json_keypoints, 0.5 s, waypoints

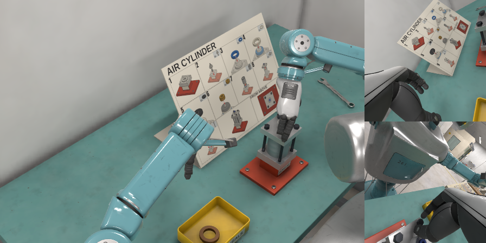R 481 -83 172, 0 0 -100, -67 74 0, 9, tips 16 30 124, 16 64 126, 6 43 71. L 526 189 172, 0 0 -100, -96 28 0, 57, tips 15 -10 124, 21 -83 126, 4 -83 125. Base. Camera -159 616 1005, 64 -40 -66, -52 -85 0
{"right": {"points": [480.7, -83.2, 291.5, 490.5, -93.3, 171.5, 471.4, -72.0, 171.5], "thumb": [16.2, 30.2, 124.2], "index": [15.7, 64.1, 125.7], "middle": [6.3, 43.5, 70.9]}, "left": {"points": [525.3, 188.7, 292.1, 488.5, 200.0, 172.0, 562.8, 178.2, 172.1], "thumb": [15.2, -10.3, 124.4], "index": [21.5, -82.8, 125.5], "middle": [4.1, -82.8, 125.2]}, "base": [0.0, 0.0, 0.000]}

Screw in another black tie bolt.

{"right": {"points": [480.9, -81.8, 289.8, 490.5, -85.0, 169.8, 471.3, -79.1, 169.8], "thumb": [16.0, 39.2, 122.1], "index": [17.1, 52.0, 123.0], "middle": [6.3, 43.5, 72.4]}, "left": {"points": [525.3, 189.1, 292.1, 488.2, 200.3, 172.1, 563.1, 178.3, 172.2], "thumb": [15.3, -10.2, 124.4], "index": [21.4, -83.0, 125.5], "middle": [4.1, -82.9, 125.2]}, "base": [0.2, 0.0, 0.000]}
